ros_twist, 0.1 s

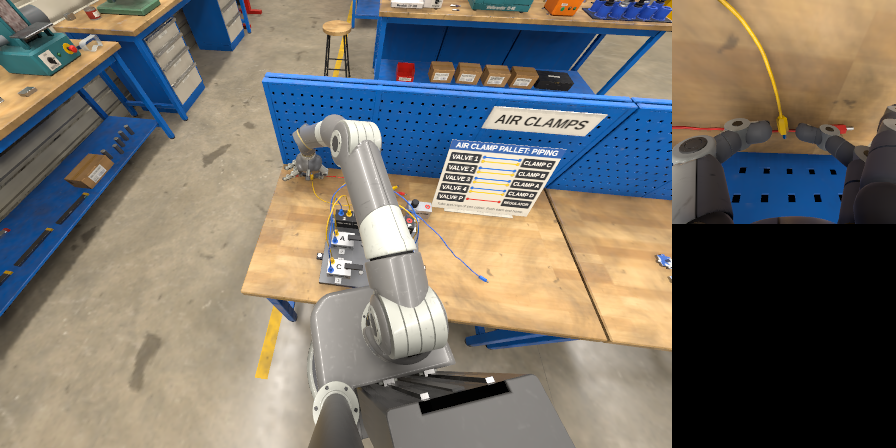R 813 112 28, 21 0 -98, 25 97 5, 27, tips 0 -26 158, 30 122 159, 0 24 160, -30 122 160. Base. Camera 7 143 890, 51 -10 -85, -19 -98 0

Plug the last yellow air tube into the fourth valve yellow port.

twist: {linear: {x: -0.021, y: 0.004, z: -0.030}, angular: {x: 0.00, y: 0.00, z: 0.47}}
gripper: {position: 0.027}
thumb: {thumb_x: 0.000, thumb_y: 0.000, thumb_z: 0.000}
index: {index_x: 0.000, index_y: 0.000, index_z: 0.000}
middle: {middle_x: 0.000, middle_y: 0.000, middle_z: 0.000}
ring: {ring_x: 0.000, ring_y: 0.000, ring_z: 0.000}
cmd_vel: {linear: {x: 0.000, y: 0.000}, angular: {z: 0.00}}
